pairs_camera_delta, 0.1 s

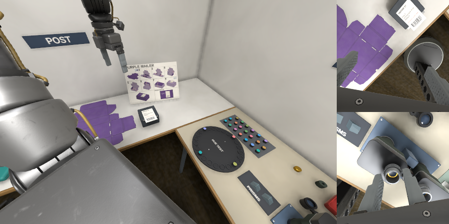R 482 327 273, 0 72 70, 96 20 -20, 33. L -228 -201 491, 0 72 69, 80 42 -44, 110. Base. Head 37 44. Camera 1464, 0 -72 -69

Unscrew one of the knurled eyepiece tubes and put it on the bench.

R: position x=+0 y=+4 z=+4 rotation rx=+0.0 ry=+13.4 rz=+13.5 grip=-33 | L: position x=+0 y=+0 z=+0
